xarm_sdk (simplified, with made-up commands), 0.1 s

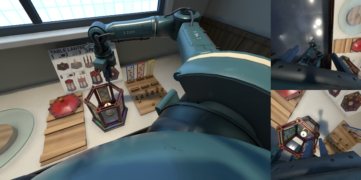R 450 -284 1015, 0 0 -100, 44 -90 -1, 20. L 299 332 1200, -1 0 -100, 70 -71 0, 110. Base. Head -49 48. Camera 81 -60 1372, 44 -51 -74, -76 -66 0
right.set_servo_cartesian([449.8, -283.5, 1015.1, -179.6, 0.1, 26.3])
right.set_gripper_position(153)
left.set_servo_cartesian([299.3, 331.8, 1199.7, -179.9, 0.4, 44.5])
left.set_gripper_position(850)
base.move(0.0, 0.0, 0.0)
head.move(-49.1, 47.7)

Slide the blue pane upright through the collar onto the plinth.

right.set_servo_cartesian([464.4, -336.8, 1012.0, -180.0, 0.0, 36.2])
left.set_servo_cartesian([299.4, 331.9, 1199.7, -179.9, 0.4, 44.5])
base.move(-0.1, 0.1, 0.0)
head.move(-49.0, 47.7)
